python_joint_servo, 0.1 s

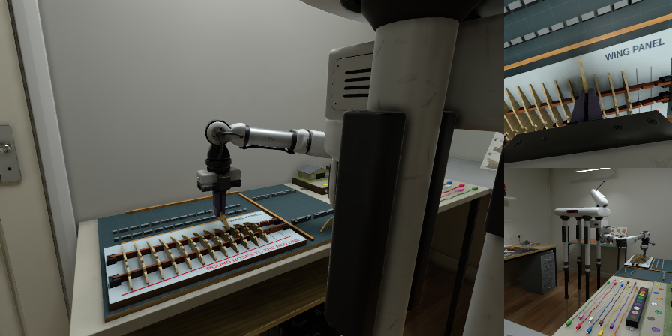R joints 51 88 -82 121 -88 97 -108, 652 63 89, 1 0 -100, -5 -100 0, 4. Torso joints 643. Base. Camera -5 346 388, 84 -49 -24, -51 -86 0
arm.servo_j([0.898, 1.534, -1.437, 2.111, -1.540, 1.697, -1.877])
arm.gripper.move(0.004)
torso.move(0.643)
base.move(0.000, 0.000, 0.000)

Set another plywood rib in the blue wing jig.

arm.servo_j([1.075, 1.529, -1.433, 2.213, -1.522, 1.705, -1.972])
arm.gripper.move(0.000)
